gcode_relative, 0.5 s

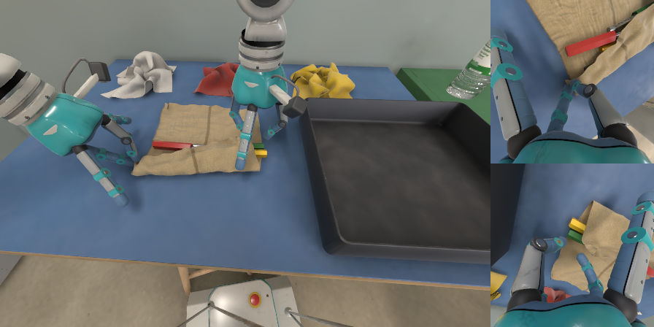R 414 -73 35, -1 0 -100, 45 89 -1, 26, tips 0 -20 123, 96 0 109, 0 19 123, -93 0 111. L 392 158 25, 8 -41 -91, 17 -89 41, 0, tips 0 5 125, 96 0 109, 0 -7 128, -94 0 111. Base. Head -9 52. Camera 151 -11 278, 61 -9 -79, -15 -99 0

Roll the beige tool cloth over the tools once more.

T1 G91 G1 X1.8 Y-1.5 Z6.1 A0.0 B0.0 C0.0 S26.0
T2 G91 G1 X-0.1 Y1.1 Z0.6
T2 M100 (thumb) 0.0 -13.1 -9.7
T2 M100 (index) -8.3 0.0 6.2
T2 M100 (middle) 0.0 22.8 -15.9
T2 M100 (ring) 10.8 0.0 8.1
